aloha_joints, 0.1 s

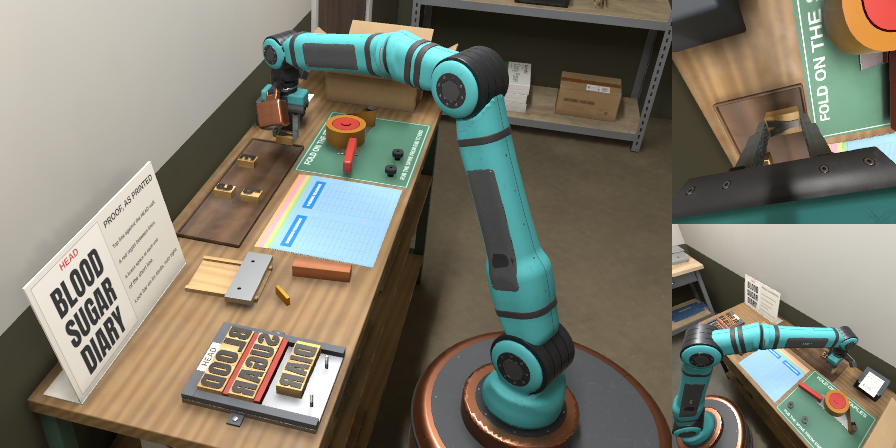R joints 53 20 84 0 76 -120, 533 -638 62, 0 0 -100, -92 40 0, 44. Camera 662 1046 942, -13 -81 -57, -99 14 2
[0.933, 0.353, 1.469, 0.003, 1.318, -2.091, 0.40]

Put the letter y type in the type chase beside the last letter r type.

[0.889, 0.282, 1.517, 0.002, 1.341, -2.046, 0.30]
